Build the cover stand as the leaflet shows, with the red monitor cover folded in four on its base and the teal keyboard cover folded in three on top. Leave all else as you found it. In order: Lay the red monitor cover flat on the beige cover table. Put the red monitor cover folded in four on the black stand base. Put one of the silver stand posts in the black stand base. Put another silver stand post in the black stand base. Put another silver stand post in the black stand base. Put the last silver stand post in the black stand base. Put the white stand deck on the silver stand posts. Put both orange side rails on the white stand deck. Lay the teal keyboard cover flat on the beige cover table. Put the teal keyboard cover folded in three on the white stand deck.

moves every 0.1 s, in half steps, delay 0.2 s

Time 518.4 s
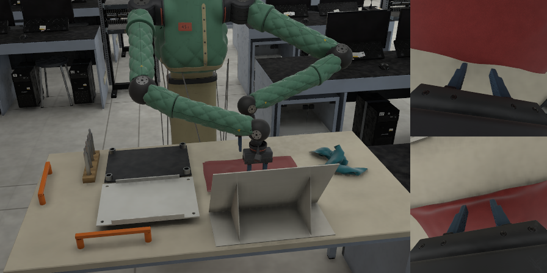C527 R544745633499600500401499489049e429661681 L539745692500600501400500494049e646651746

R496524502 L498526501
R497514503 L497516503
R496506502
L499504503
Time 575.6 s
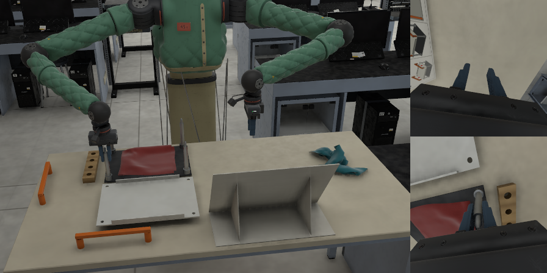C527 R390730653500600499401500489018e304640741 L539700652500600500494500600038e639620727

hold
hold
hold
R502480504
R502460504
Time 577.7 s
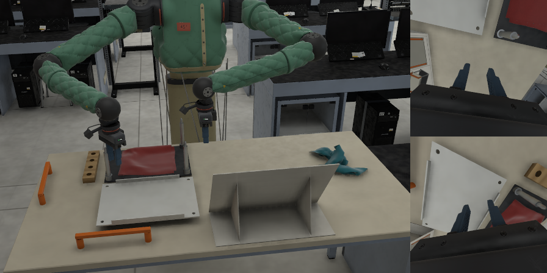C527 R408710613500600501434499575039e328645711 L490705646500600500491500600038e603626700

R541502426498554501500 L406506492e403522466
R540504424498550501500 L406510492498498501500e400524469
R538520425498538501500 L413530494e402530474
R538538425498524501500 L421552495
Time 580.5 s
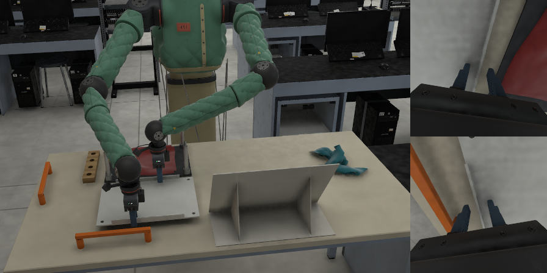C527 R428746572500600500489500599039e379661687 L445746641500600500489500599038e555651691

hold
hold
hold
hold
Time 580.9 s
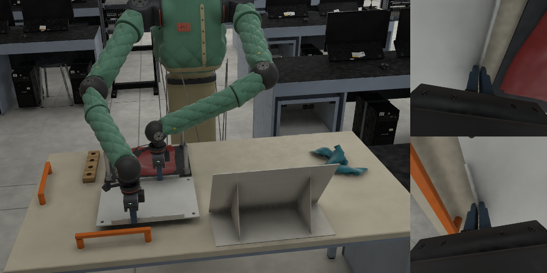C527 R428746572500600500489500599005e379661687 L445746640500600500488500599005e555651691

hold
hold
hold
L502494504
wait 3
R501482502 L501482502
R501466502 L501466502
R501438502e514476487 L501438502
R503416503e507466486 L502414504
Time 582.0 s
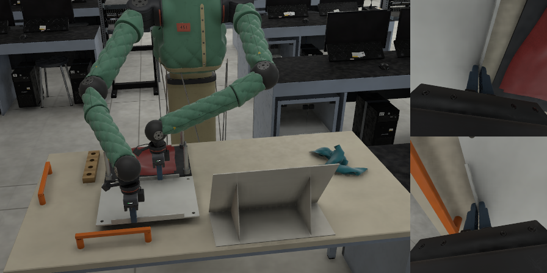C527 R428745572500600500489500599005e379661687 L445745640500600500489500599005e556651691

R503402503e506464484 L502400504
R503398503e505466487 L502398504
R501398502e507464486 L501398502
R502400504e507464486 L502400504
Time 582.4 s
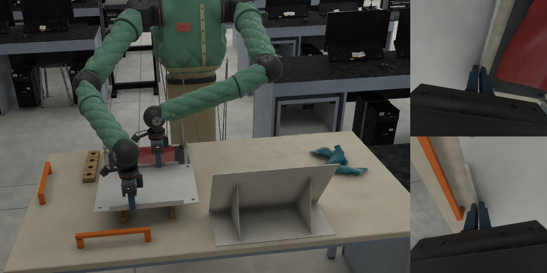C527 R428728572500600500489500599005e374654686 L445728640501600500488500599005e558643689

R500412515 L500410515
R501426530 L497424532
R495450557 L494450560e508484498
R490472584 L491472586e507500501
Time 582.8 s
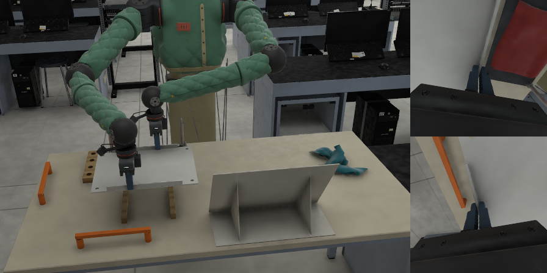C527 R428709574500600500489500599005e368646686 L445709642501600500488500599005e562633687

R488490603 L488488603e508510503
R489494606 L488494609e503514503
R490498608 L490496608e499516503
R491500610500500500500 L491496610e499516503
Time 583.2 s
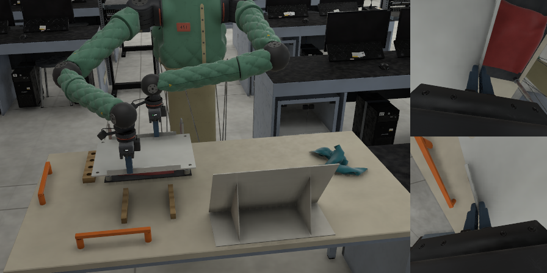C527 R426704591500600500489500599005e353647694 L443704660501600500488500599005e565630687

R491498610 L489496611e496516502
R489498611 L489496611e489516501
R488498609 L488496609e485518500
R488498609 L489496611e482516499
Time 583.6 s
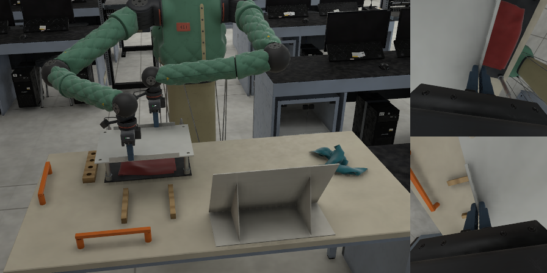C527 R423704614500600499489500599005e337648705 L441704683500600500488500599005e566632688

R490498608 L488496609
R490498608e455498545 L490496608
R491502596e461496540 L492500598
R494508582e470502536 L495506584
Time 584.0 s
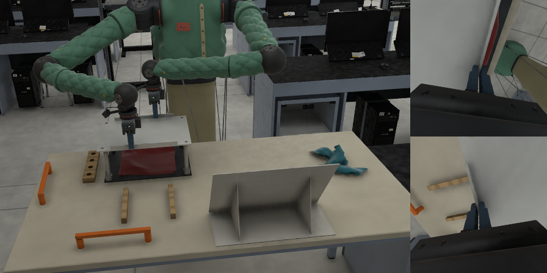C527 R421705637500600500489500599005e325648716 L438704705500600500488500599005e562634687

R496518553e484508523 L496516554
R499524527 L499522527
R502524510 L501522511
R503514503 L502512504
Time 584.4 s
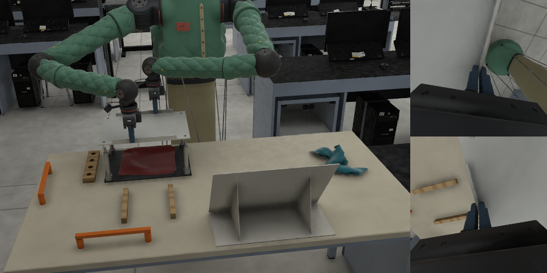C527 R419707651500600500489500599005e317647724 L436707720500600500488500599005e557638688

R503504501 L502504504
R502496504
hold
hold
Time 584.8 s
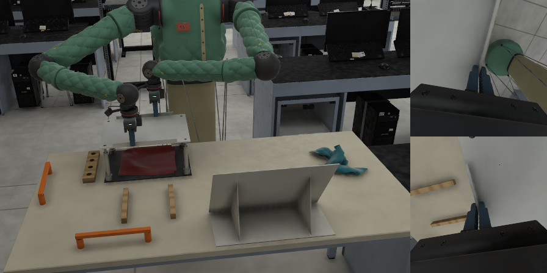C527 R419711651500600500489500599005e317648725 L436711720500600500488500599005e557641688

hold
R502500499 L503500501
R503504501 L503504501
R503508501 L501508502
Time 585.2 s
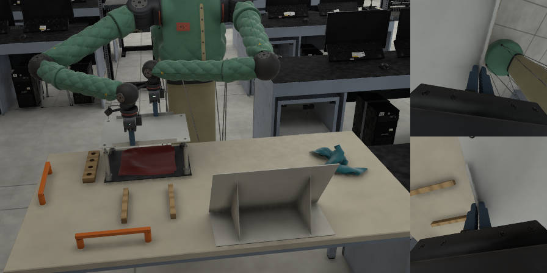C527 R419711652500600500489500599005e317648725 L436710720500600500488500599005e556641688

R501506502 L502508504
R502506504 L502506504
R502506504 L502506504
R503506501 L502506504
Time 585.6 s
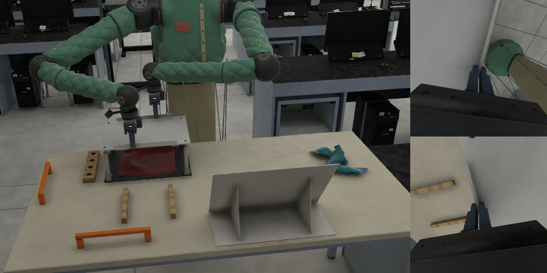C527 R419713651500600500489500599005e317649725 L436713720500600500489500599005e557642688

R503506501 L501508502
R501506502 L502508504
R502508504 L502506504
R501506502 L502506504
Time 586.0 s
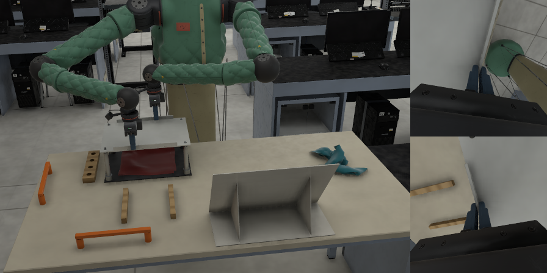C527 R419716651500600500489500599005e317650726 L436715720500600500488500599005e557643689

R501504502 L501506502
R501502502
hold
hold
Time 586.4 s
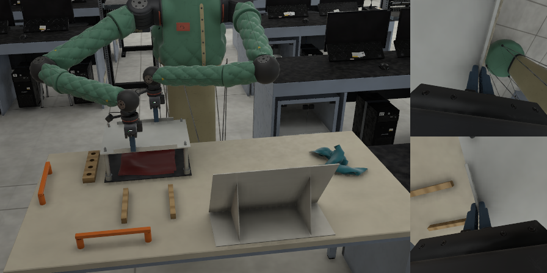C527 R419718652500600500489500599005e318651726 L436718720500600500488500599005e556645689

R503498501500500500531 L503498503500500500531
hold
hold
L501498502
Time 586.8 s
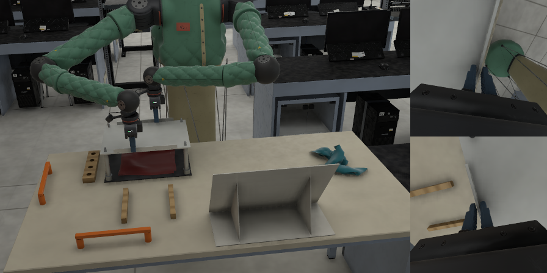C527 R419718651500600500489500599021e318651726 L436718720500600500488500599023e557645689

hold
R502496504
hold
hold
hold
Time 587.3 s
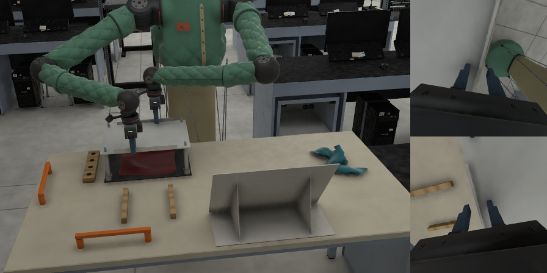C527 R419718652500600500489500599036e318651726 L436718720500600500488500599036e557645689

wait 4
R501474502 L501478502
R501450502 L502452504
R501418502e498472490 L502420504e501456488
R503402503e499466487 L502406504e502446486
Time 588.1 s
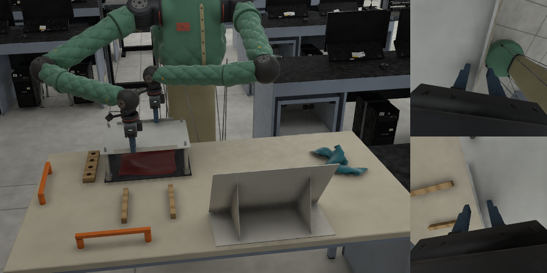C527 R419715651500600500489500599036e318651726 L436715720500600500488500599036e557644689

R503410503e499470487 L503412501
R502438504500500500500 L503440503
R501464502 L502466504
hold
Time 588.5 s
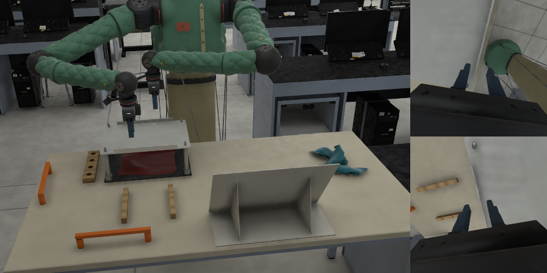C527 R419698652500600500489500599036e316644724 L436698720500600500488500599036e557634687

hold
hold
hold
B501497500
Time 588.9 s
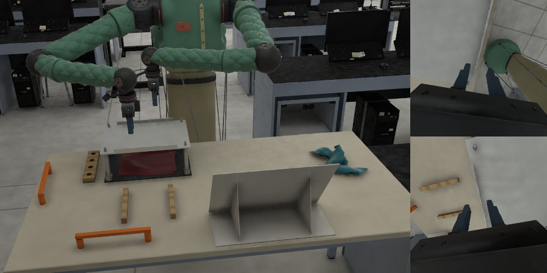C527 R419695651500600500489500599036e316643724 L436695720500600500488500599036e557632686

B502492500
R501498502 B503487500
B504481500
B505476500
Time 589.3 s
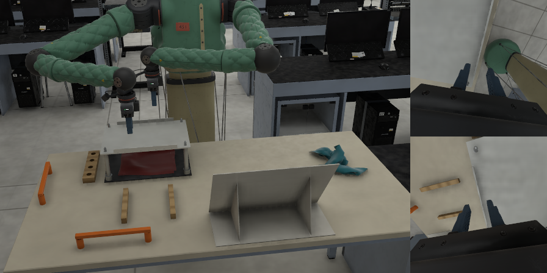C527 R417695651500600500489500599036e314643724 L435695720500600500488500599036e555632686

B506471501
B508466501
B509462501
B509459500
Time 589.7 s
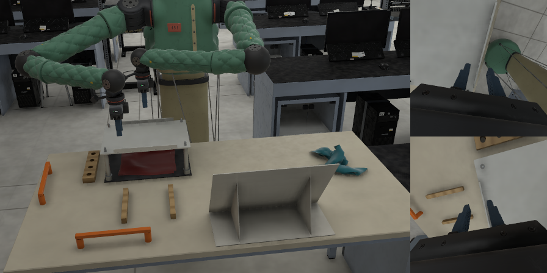C527 R407695647500600500489500599036e305643721 L424696716500600500488500599036e545632683

B510455500
B511452500
B511452501
B511451501
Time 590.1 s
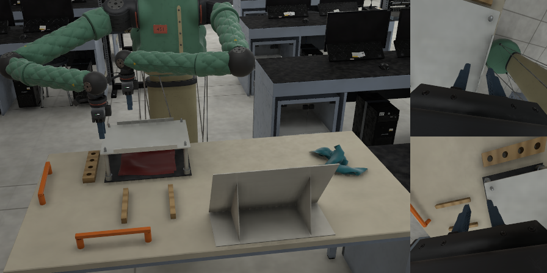C527 R390695641500600500488500599036e289643714 L407695710500600500488500599036e529632677

B511450500
B511450500
B511450500
B511452501
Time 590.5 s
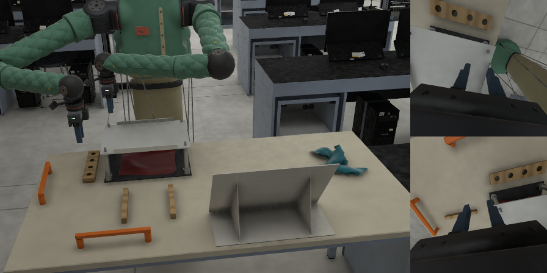C527 R370695634500600500488500599036e269643707 L387696703500600500488500599036e510632671

B510454501
B510457500
B509461500
B508465500
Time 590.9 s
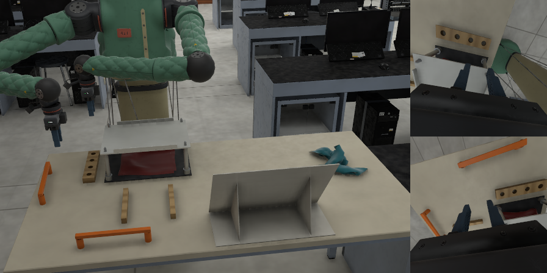C527 R351696627500600500488500599036e250643700 L367696696500600500488500599036e491632664

B507469500
B506474501
B504479501
B503485500
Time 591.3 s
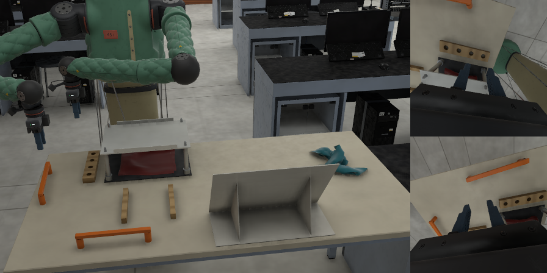C527 R337695623500600500488500599036e235643695 L354695691500600500488500599036e476632659

B502490500
hold
hold
hold
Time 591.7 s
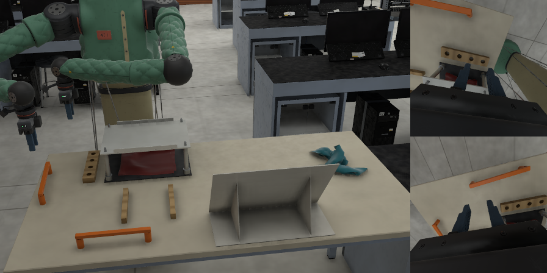C527 R331695621500600500488500599036e228643692 L348696690500600500488500599036e470632657

R500498504500494500514 L508498488500500500514
R496500506500486500500 L514500469
R495500509500476500500 L526500442
R499500512500466500500 L539500418
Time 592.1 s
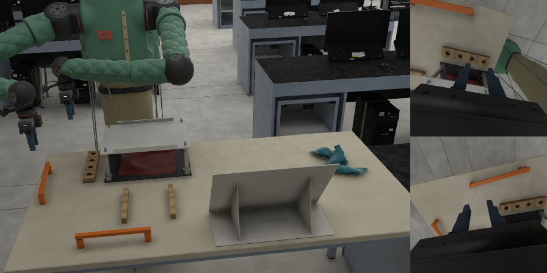C527 R332695621500600500485500599041e228643692 L350695688500600500488500599039e470632657

R500500513500460500500 L547502406
R500500513500458500500 L551502400
R498500514500458500500 L550502398e549488511
R499502516500456500500 L549500396e542484509
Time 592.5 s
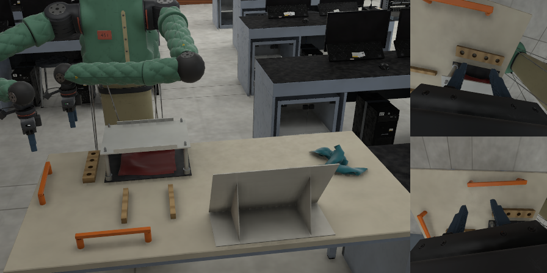C527 R331696623500600500461500592050e227642694 L357696670500600501488499599050e481630659

R499502516500456500500 L548500399498502501500
R496502515500456500500 L548500399
R496502515500456500500 L549502396
R498502514500458500500e496496502 L551502395
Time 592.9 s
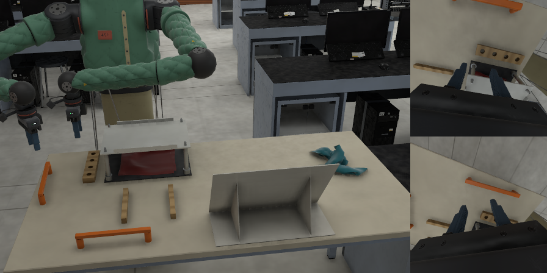C527 R330697626500600500433500575050e225641695 L368697648500600501489499599050e491627661

R498502514500458500500e499492498 L549502400
R498500514500458500500 L550502398
R499500516500456500500 L550502398e500498500
R498500514500456500500 L550502398e492498497
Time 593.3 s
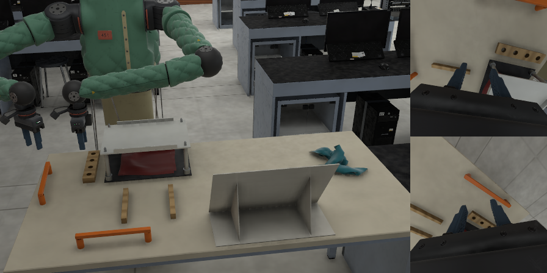C527 R329698628500600500413500550050e224640697 L378698625500600501489499599050e497627663

R496502515500458500500 L548500399e487500495
R496502515500458500500 L548502399e479506492
R498502514500458500500 L548500399e473506490
R499502516500458500500 L550502398497502499500e469510490
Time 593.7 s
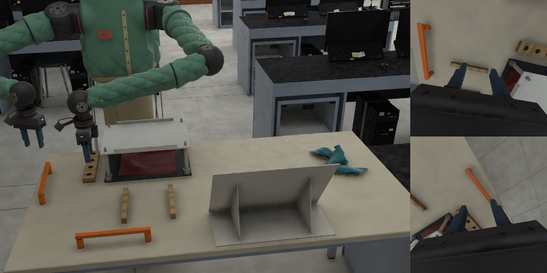C527 R328699631500600500402500520050e222638699 L388699603500600501489499599050e498625663

R498508519500462500500 L549508405e464510488
R496516524500466500500 L552518408
R493534532500478500500 L554534416
R491552542498488501500 L556554426
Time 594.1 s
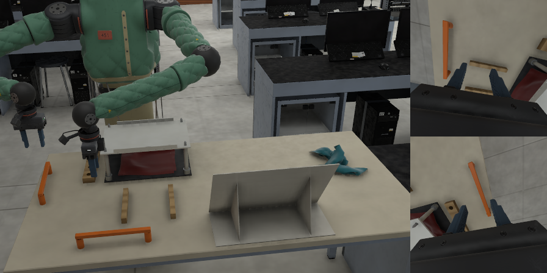C527 R327701634500600500400501491050e220637701 L398701581500600500489500599050e495625662

R491564548 L555564433
R490568551 L557568437e448542493
R489566549 L554568440e439542491
R489564549 L553564443e431544490
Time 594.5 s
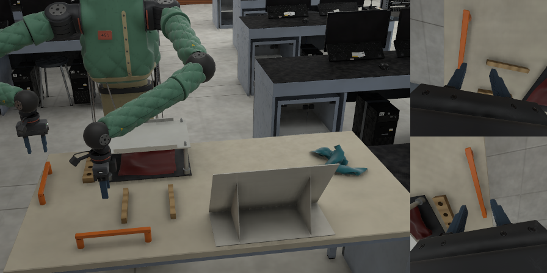C527 R325713642500600500402500482050e218640706 L410713565500600501489499599050e490631661

R493548536 L540550457e435540493
R496530524 L525530473e444528493
R499512512 L513512490
hold
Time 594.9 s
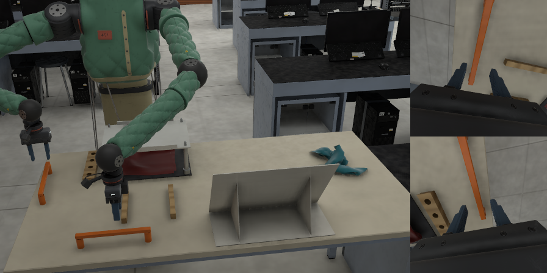C527 R323725651500600500402500483050e216643711 L419725553500600500489500599050e483638661

hold
L500498504
hold
hold
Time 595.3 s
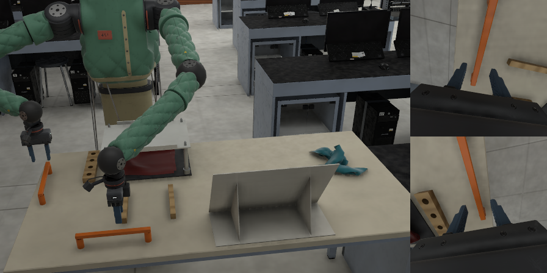C527 R323727652500600500402500483050e215643712 L420726552500600500489500599050e481639661

hold
hold
R501496502
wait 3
R506510493 L495508503
R510524482 L485522500
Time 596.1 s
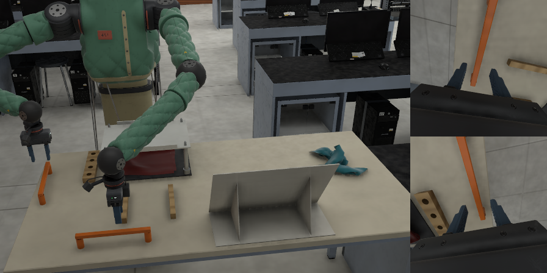C527 R323727651500600500402500483050e215643712 L420727552500600500489500599050e481639660

R513542470 L476540500
R515552465501498502500 L473550499
R513558470 L474558501
R509552481500500500500 L483552501
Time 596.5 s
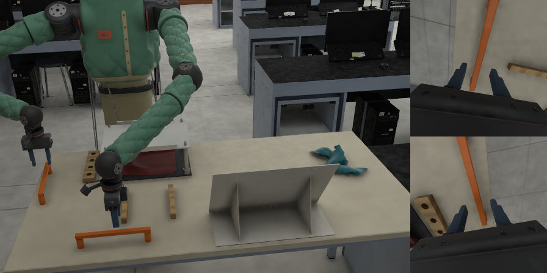C527 R324732648500600500402500483050e218646709 L417732552500600500489500599050e477642660

R507542490e518520483 L491540504
R503528497 L496526506
R503512501 L500508504
hold
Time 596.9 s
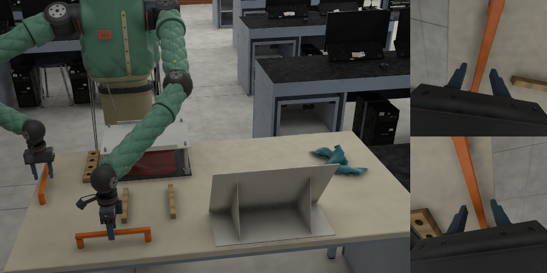C527 R326744642500600501402500482050e222652705 L412744551500600500489500599050e468649661

L502496504
hold
hold
hold
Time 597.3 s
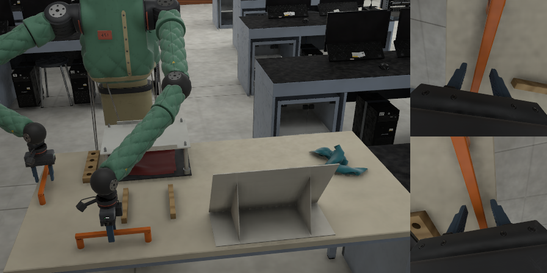C527 R326746642500600501402500482050e223653705 L412745552500600500489500599050e467650661

R503496501500500500460 L502496504501500502460
R503496501500500500460 L502496504501500502460
R501496502500500500460 L502496504500500500460
R501498502500500500466 L502496504500500500460
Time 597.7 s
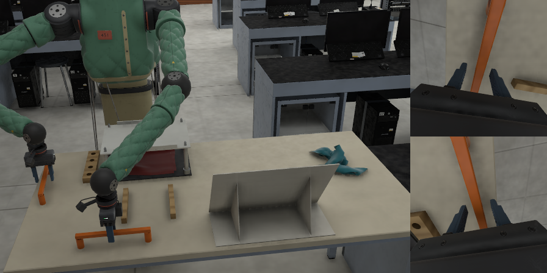C527 R326746642500600501402500482045e223653705 L412745551499600500489500599050e467650661

L502496504500500500475
hold
hold
hold
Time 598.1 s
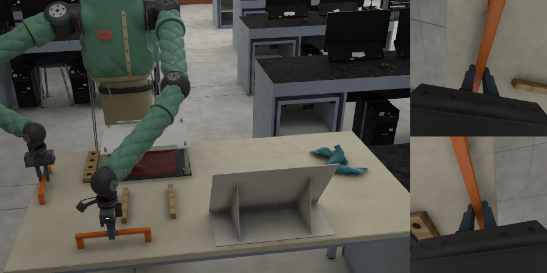C527 R326746642500600501402500482018e223653705 L412745551500600501489499599018e466650661

R502484504 L502482504
R502468504 L502466504e475490494
R501442502 L503440505e491474491
R502424504 L503422507500498500500e500464491
R502414504 L509412520500494500500
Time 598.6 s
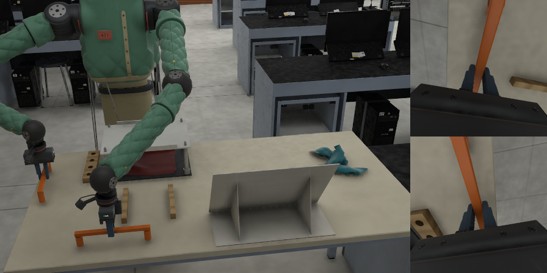C527 R326742642500600501402500482018e222652705 L412742551500600500489499599017e468648660

R503418503 L518416538500490500500
R503426501 L527426563500484500500
R503432501 L533432582501478502500
R501438502500502500500 L537438591501474502500e590474524
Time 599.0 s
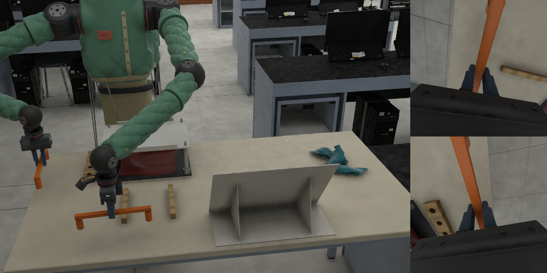C527 R326725642500600500402500482018e220646705 L414725557500600500484500599017e481639660

R501438502 L538438593503472501500e582472526
R501440502 L536438593503474501500e574478527
R501440502 L536440593503474501500e575480534
R502438504500502500500 L537438595502472499500e571478535
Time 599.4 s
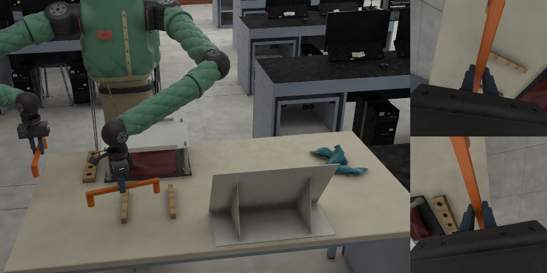C527 R326712642500600501401500483018e218641706 L422712575500600499466501594017e504631667

R505442506 L538444597502472499500e568480537
R518454511 L540456596503470501500e564484539
R535468524500502500500 L541468600503466501500
R551482534 L542482606501462502500
